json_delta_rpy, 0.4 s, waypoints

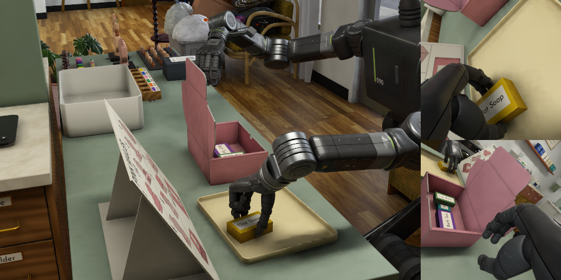R 574 -205 171, 20 31 -93, 50 78 37, 25, tips 15 27 124, 24 66 126, 6 67 125, -10 40 67, -21 39 59. L 663 366 26, 21 5 -98, -25 97 0, 49, tips 15 -16 124, 23 -80 126, 6 -79 125, -10 -41 59, -21 -41 53. Base. Camera 996 1284 636, -24 -89 -39, -96 28 -3

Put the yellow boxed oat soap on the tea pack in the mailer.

{"right": {"position": {"x": 0.3, "y": 0.3, "z": 0.0}, "thumb": {"thumb_x": 0.2, "thumb_y": 0.0, "thumb_z": 0.0}, "index": {"index_x": 0.0, "index_y": 0.1, "index_z": 0.0}, "middle": {"middle_x": -0.2, "middle_y": 0.3, "middle_z": 0.0}, "ring": {"ring_x": -0.1, "ring_y": 0.1, "ring_z": -0.3}, "little": {"little_x": 0.3, "little_y": 0.0, "little_z": 0.0}}, "left": {"position": {"x": 0.0, "y": 0.4, "z": 36.9}, "grip": 0.36, "thumb": {"thumb_x": 0.9, "thumb_y": -11.8, "thumb_z": -1.8}, "index": {"index_x": -0.6, "index_y": 5.1, "index_z": -0.4}, "middle": {"middle_x": -0.1, "middle_y": 6.2, "middle_z": -1.0}, "ring": {"ring_x": 0.0, "ring_y": -1.1, "ring_z": -2.1}, "little": {"little_x": 0.2, "little_y": -0.5, "little_z": -1.0}}, "base": {"forward": -0.1, "left": -0.1, "turn_left": 0.0}}
